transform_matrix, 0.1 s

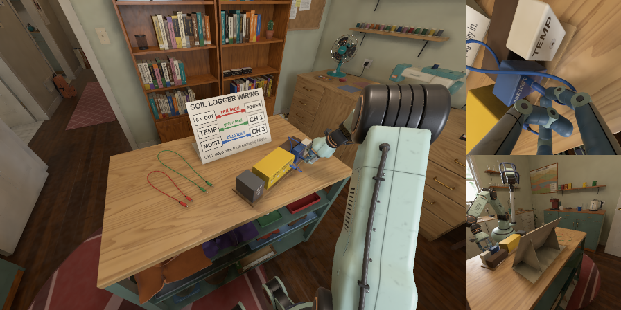R 399 -434 864, 47 8 -88, -87 -12 -48, 17, tips 0 29 103, 7 7 146, -7 8 145. Base. Camera 53 167 1413, 65 -38 -66, -51 -86 0
matrix: 0.145 -0.871 0.470 0.399 -0.989 -0.122 0.079 -0.434 -0.011 -0.476 -0.879 0.864; gripper: 0.017; thumb: 0.000 0.029 0.103; index: 0.007 0.007 0.146; middle: -0.007 0.008 0.145
base: 0.000 0.000 0.000

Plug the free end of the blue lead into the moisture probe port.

matrix: 0.144 -0.868 0.476 0.398 -0.990 -0.121 0.079 -0.434 -0.011 -0.482 -0.876 0.862; gripper: 0.000; thumb: 0.000 0.028 0.103; index: -0.003 0.000 0.138; middle: 0.001 -0.001 0.140
